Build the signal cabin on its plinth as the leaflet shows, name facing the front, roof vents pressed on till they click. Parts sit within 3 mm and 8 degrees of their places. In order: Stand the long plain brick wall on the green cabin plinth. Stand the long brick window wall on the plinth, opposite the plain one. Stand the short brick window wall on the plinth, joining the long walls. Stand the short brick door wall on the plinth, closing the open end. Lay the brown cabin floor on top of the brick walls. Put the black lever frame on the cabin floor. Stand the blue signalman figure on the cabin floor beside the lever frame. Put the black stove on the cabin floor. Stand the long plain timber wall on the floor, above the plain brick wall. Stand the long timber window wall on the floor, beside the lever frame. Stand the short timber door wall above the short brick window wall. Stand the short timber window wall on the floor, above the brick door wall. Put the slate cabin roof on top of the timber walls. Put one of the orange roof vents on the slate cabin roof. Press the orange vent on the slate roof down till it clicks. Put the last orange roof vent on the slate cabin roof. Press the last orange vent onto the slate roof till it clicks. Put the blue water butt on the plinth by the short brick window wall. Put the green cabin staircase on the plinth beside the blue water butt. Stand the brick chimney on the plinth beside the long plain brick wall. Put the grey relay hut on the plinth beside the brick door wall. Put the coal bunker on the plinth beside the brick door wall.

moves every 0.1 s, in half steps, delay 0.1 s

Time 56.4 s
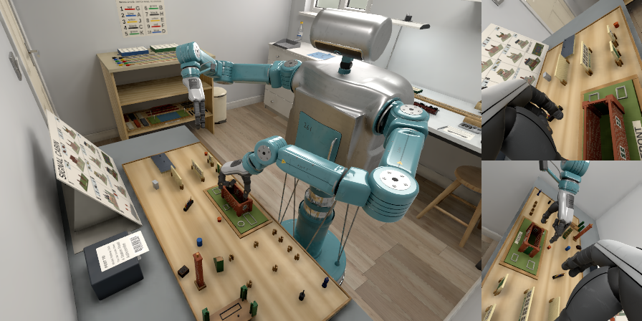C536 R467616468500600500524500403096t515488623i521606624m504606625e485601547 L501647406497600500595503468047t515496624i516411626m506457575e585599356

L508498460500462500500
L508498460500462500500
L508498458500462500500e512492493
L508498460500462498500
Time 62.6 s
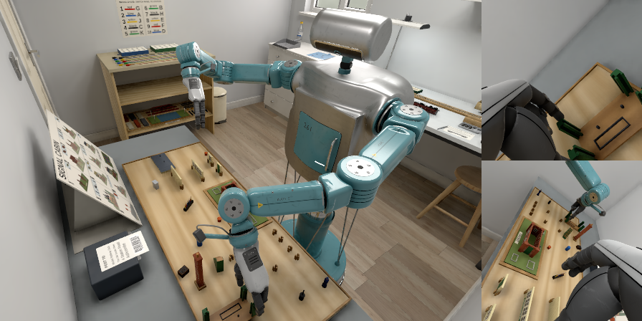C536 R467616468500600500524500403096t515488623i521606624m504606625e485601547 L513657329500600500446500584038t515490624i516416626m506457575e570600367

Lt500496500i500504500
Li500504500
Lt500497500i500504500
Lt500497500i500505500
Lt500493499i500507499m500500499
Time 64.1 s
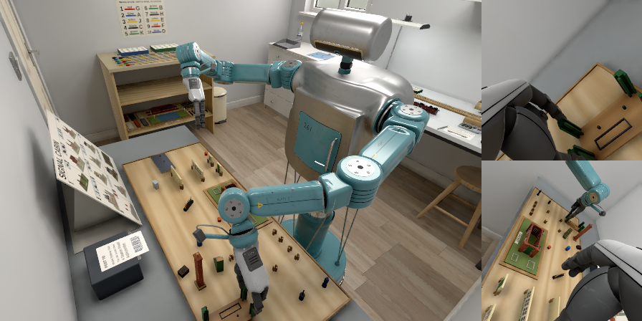C536 R467616468500600500524500403096t515488623i521606624m504606625e485601547 L513657329500600500446500584029t515484624i518422626m506457567e570600367

L485470489m500500497
L479462487
L477458487
L484446491t506458485m500498499
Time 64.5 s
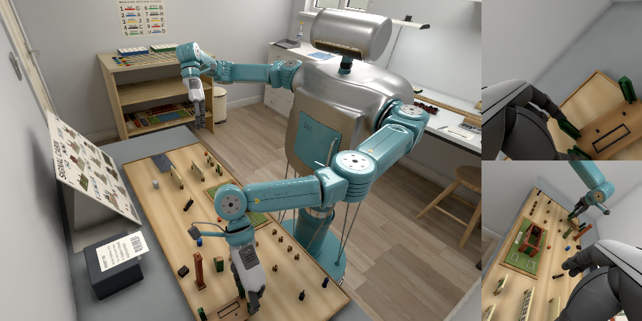C536 R467616468500600500524500403096t515488623i521606624m504606625e485601547 L509651327500600500446500584029t514483624i518422626m506457564e564596372

L494434498
L504426508498504500500
L509426520498510500500e538458462
L516444535500520500500
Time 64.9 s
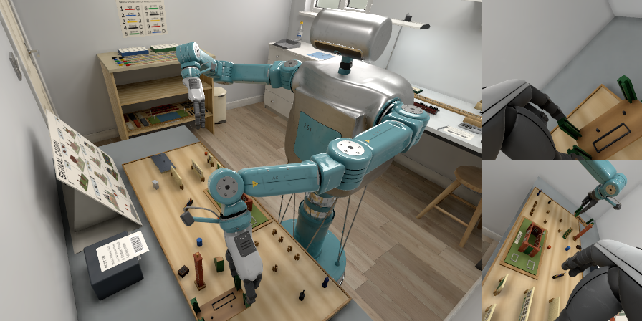C536 R467616468500600500524500403096t515488623i521606624m504606625e485601547 L508637328500600500448500585030t514484624i518422626m506455563e567589369

L522464547502528500500
L522478549502534500500t507457485
L522486549500536500500e552482463
L523490557500538500500e552472469
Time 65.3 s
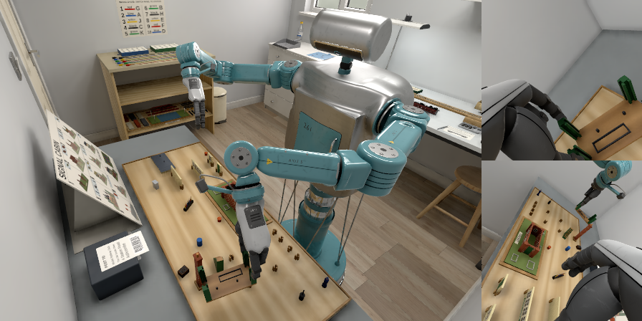C536 R467616468500600500524499403096t515488623i521606624m504606625e485601547 L512629337500600499467500594030t515484624i518422626m506455563e579585360

L527492565502538500500e549462474
L527492571502538500500e541462482
L522494573502538498500e531466489
L516494575502538498500e522476493
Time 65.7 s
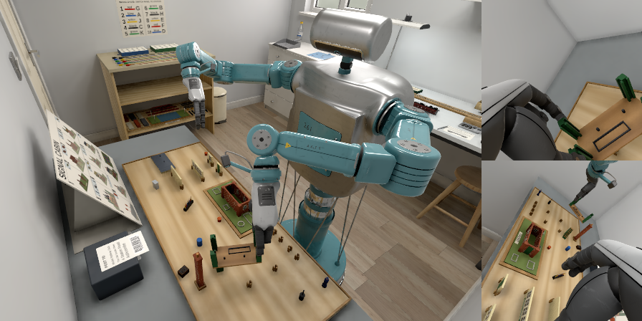C536 R467616468500600500524500403096t515488623i521606624m504606625e485601547 L518628351499600499494501600030t516484624i518422626m506455563e587578355

L512492575502538498500
L506492572502538500500
L500490572502538500500
L496492572500538500500
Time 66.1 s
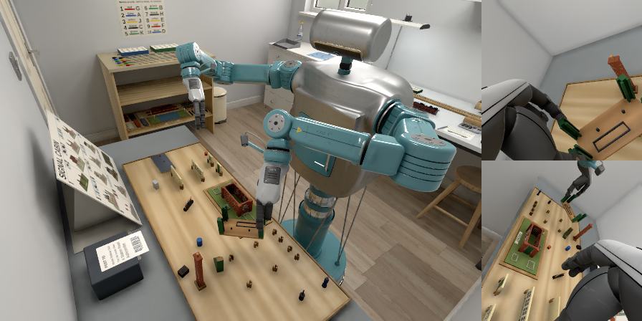C536 R467616468500600500524500403096t515488623i521606624m504606625e485601547 L520626366499600500522500598030t516484624i518422626m506455563e589576355

L492492574500538500500
L486492573502538500500
L482490573502538500500e481488513
L478492571500538500500t506457484e477486517
